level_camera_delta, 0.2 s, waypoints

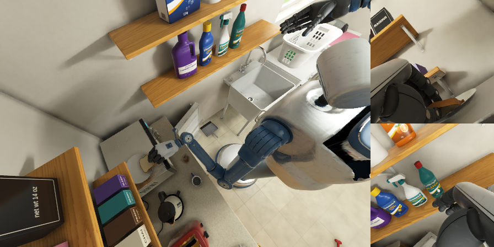R 543 423 748, -81 51 -28, -18 24 95, 136, tips 21 -16 175, 30 149 177, 6 149 178, -18 150 173, -40 147 146. L -311 834 159, -71 54 -46, 45 84 30, 1, tips 21 -54 177, 34 -76 179, 9 -76 179, -14 -57 94, -31 -55 84. Camera 2054, -9 89 44, 100 10 0

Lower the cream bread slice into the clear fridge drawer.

R500500500500500500500t500500500i500500500m500500500r500500500l500500500 L501498500500500500499t500498499i500505499m500506499r499500499l500500499
